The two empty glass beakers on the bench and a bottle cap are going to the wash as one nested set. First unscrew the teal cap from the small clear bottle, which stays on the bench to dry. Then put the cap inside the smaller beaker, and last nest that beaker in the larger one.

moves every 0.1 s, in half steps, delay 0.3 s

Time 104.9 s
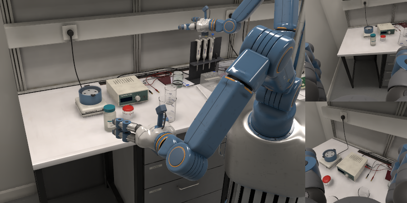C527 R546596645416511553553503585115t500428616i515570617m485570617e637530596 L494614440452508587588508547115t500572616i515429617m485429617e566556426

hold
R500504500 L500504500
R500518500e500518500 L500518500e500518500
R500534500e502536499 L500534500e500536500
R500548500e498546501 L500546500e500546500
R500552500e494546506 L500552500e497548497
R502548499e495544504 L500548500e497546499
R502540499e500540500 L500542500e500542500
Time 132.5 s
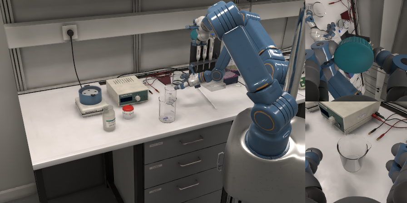C527 R543685667415541533536499593099t500438616i515560618m485561617e615590637 L554602627476556579484417554045t500533616i515466617m485466617e560559508

R472560505501500504500m500494500
R465574508502500506500t500505500i500495500m500495500
R465570508502500506500i500498500
R465554510502500506500t500508501i500494501m500494501
R469538508502500506500t500501500i500499500m500499500
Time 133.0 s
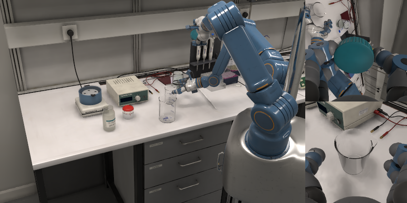C527 R538697668414538533536500593090t500444616i515556617m485555617e610603641 L554602627476556579484417554045t500533616i515466617m485466617e560559508

R475526508t500499500i500499500
R485514505501500502500
hold
hold
R502498499
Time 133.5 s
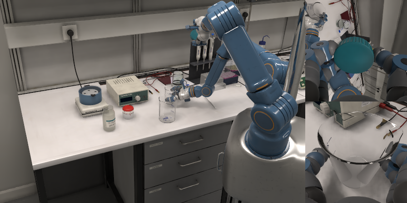C527 R530707671412534533535500594085t500446616i515553618m485553617e605616642 L554602627476556579484417554045t500533616i515466617m485466617e560559508

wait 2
Rt500505500i500496500m500495500
hold
Rt500505500i500496500m500495500
Rt500505500i500496500m500495500
Rt500505500i500496500m500495500
Rt500505500i500495500m500495500
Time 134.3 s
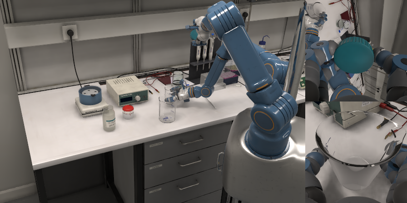C527 R530707670412534533536500593078t500449616i515550618m485550617e605616642 L554602627476556579484417554045t500533616i515466617m485466617e560559508

Rt500505500m500495500
Rt500505500i500495500m500495500
Rt500505500i500495500m500495500
Rt500499500i500495500m500500501
Rt500499500i500498500
Rt500507499i500495499m500494499
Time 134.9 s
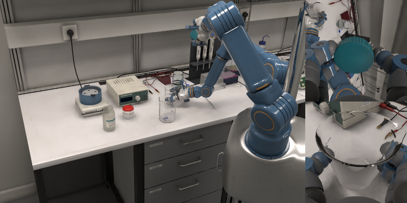C527 R530707670412534533535500593065t500456616i515544618m485543617e605616642 L554602627476556579484417554045t500533616i515466617m485466617e560559508

Rt500516497i500490498m500488498
Rt500521494i500485496m500483496
R500488500t500520495i500485497 L501504502
R502470499t500520495i500484497m500483497 L499514504
R505452496511496501500 L498526507
R511442494525486500500 L497538510
R516440492535478499500 L496550514
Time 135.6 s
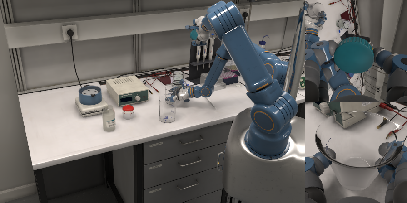C527 R530705670412534533536500593062t500458615i515542617m485542617e606614642 L554603628476556579484417554045t500533616i515466617m485466617e560559509

R520442491539476497500 L493560517
R520442489542474499500 L492566520
R520442489544474498500 L492570520e484530535
R520442489544474498500 L494570519e480536534
R520444489542474499500 L492568520
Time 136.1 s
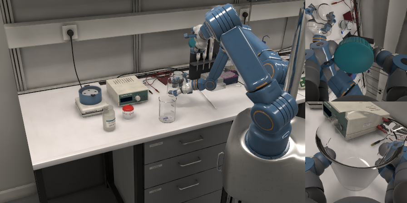C527 R534690669408527527520474594062t500458615i515542617m485542617e609602640 L553616631476556579484417554045t500533616i515466617m485466617e559563516

R520444489542474499500 L492568520
R520444489542472499500 L492568520
R520446489542474499500 L493562517
R518446490540476499500 L494552515
R516456490534480499500 L498538511
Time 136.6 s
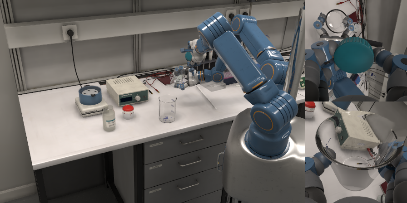C527 R539675666403520513497438578062t500458615i515542617m485542617e613591637 L550636637476556579484417554045t500533616i515466617m485466617e553574525

R513468494523486499500 L498526507
R507480496513492500500 L499516504
R504492499504496501500
hold
R500500500500500500500
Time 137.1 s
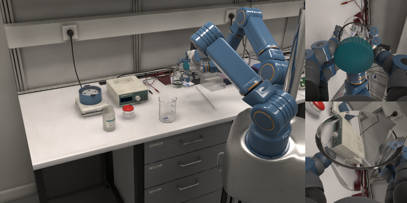C527 R544664664402519501484418555062t500458615i515542617m485542617e616584634 L549647641476556579484417554045t500533616i515466617m485466617e550581530

hold
hold
hold
L496506514
L494512527
L494516534
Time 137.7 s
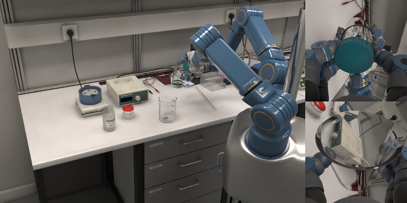C527 R544663663402519500484417554062t500458615i515542617m485542617e616584634 L549648641476556579484417554045t500533616i515466617m485466617e550581530

L494516534
L494514527
L496510518
L499506509
hold
